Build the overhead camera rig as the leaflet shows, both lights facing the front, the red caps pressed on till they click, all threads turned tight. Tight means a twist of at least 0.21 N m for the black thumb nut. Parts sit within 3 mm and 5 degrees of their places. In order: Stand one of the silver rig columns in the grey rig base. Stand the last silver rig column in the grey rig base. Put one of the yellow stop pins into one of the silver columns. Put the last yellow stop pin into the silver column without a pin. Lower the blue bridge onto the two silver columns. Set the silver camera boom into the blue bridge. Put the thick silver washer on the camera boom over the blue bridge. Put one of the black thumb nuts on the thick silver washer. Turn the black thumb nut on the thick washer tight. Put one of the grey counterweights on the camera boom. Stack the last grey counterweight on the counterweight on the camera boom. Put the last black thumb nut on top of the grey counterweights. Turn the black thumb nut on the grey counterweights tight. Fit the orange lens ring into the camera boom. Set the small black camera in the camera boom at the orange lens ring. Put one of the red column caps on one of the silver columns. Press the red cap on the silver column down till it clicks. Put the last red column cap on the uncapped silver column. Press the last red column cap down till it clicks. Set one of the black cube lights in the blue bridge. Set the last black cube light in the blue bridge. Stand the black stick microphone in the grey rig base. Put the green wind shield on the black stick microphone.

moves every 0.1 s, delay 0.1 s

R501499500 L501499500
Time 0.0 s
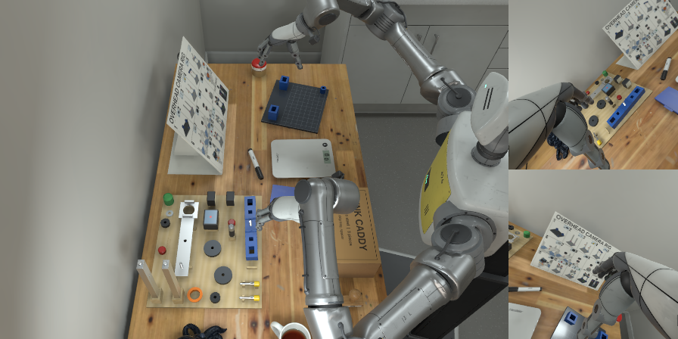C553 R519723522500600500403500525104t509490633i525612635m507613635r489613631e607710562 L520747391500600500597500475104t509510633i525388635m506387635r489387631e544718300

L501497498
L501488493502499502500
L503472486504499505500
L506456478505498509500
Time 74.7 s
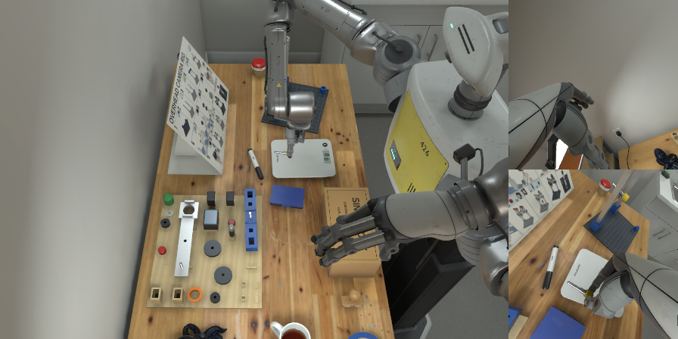C553 R529774477492591460513541590003t516537634i517562635m507549568r489547560e526664538 L537640324452587489586549516104t509510633i525388635m506387635r489387631e620639260

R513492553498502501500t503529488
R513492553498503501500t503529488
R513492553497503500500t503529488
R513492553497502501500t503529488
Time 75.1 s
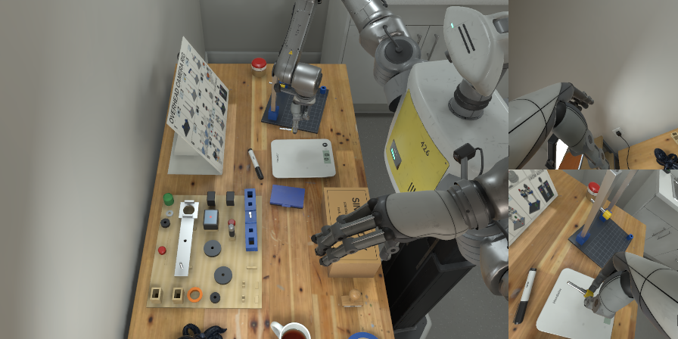C553 R534770500490590457516545588003t516537634i517562635m507549568r489547560e557654553 L537640324452587489586549516104t509510633i525388635m506387635r489387631e620639260

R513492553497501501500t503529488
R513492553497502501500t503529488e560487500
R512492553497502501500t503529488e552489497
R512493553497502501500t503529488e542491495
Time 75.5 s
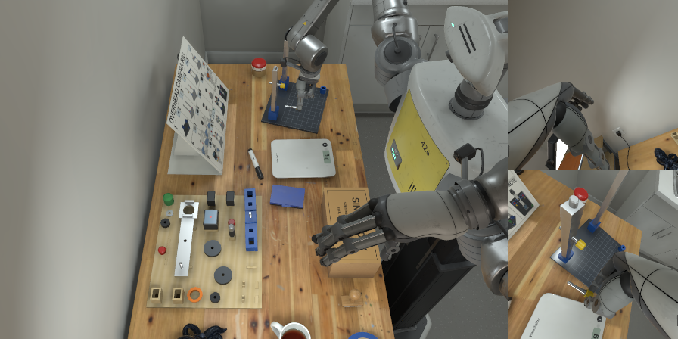C553 R539767523489587453518549585003t516537634i517562635m507549568r489547560e586646556 L537640324452587489586549516104t509510633i525388635m506387635r489387631e620639260

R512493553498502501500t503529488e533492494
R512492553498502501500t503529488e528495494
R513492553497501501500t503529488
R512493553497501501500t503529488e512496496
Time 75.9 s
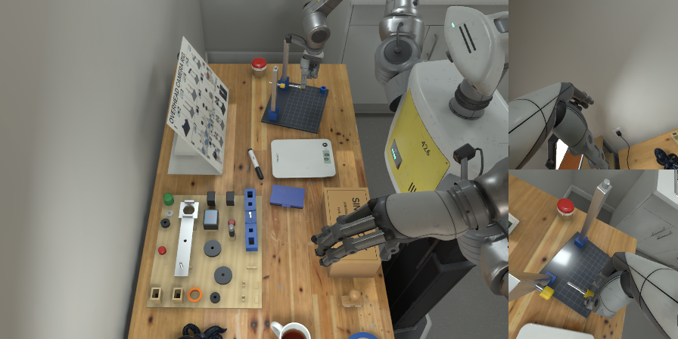C553 R543764545486585449521552583003t516537634i517562635m507549568r489547560e602643554 L537640324452587489586549516104t509510633i525388635m506387635r489387631e620639260

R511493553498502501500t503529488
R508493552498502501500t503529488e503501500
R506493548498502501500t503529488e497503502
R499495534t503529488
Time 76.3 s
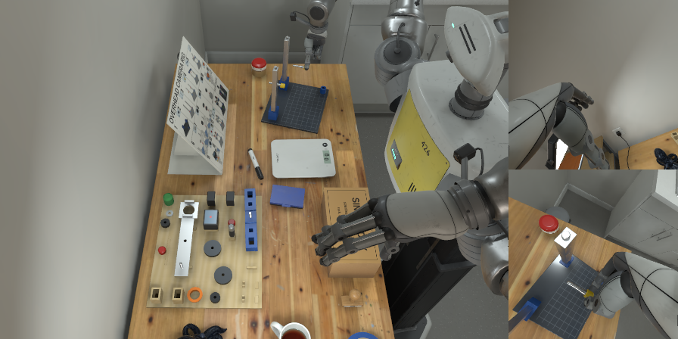C553 R547761568485582446522557579003t516537634i517562635m507549568r489547560e606643553 L537640324452587489586549516104t509510633i525388635m506387635r489387631e620639260

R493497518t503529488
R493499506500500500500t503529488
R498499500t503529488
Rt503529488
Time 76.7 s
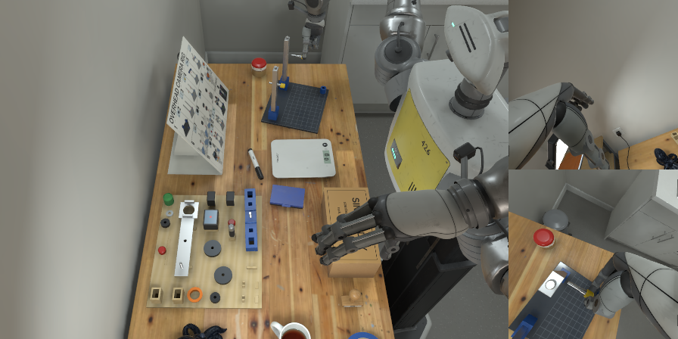C553 R545760578484582444523558578003t516537634i517562635m507549568r489547560e603644554 L537640324452587489586549516104t509510633i525388635m506387635r489387631e620639260

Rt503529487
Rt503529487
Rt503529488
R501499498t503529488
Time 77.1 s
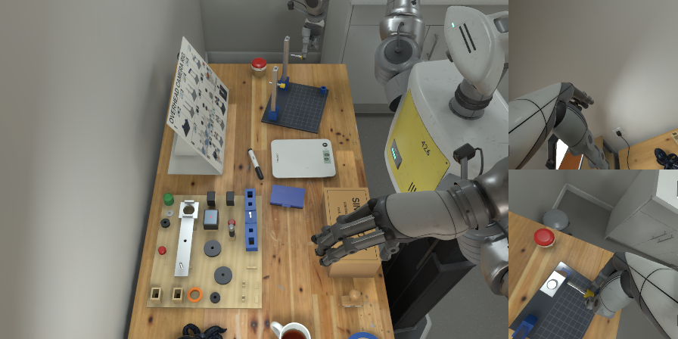C553 R545760578484582445523558578003t516537634i517562635m507549568r489547560e603644554 L537640324452587489586549516104t509510633i525388635m506387635r489387631e620639260

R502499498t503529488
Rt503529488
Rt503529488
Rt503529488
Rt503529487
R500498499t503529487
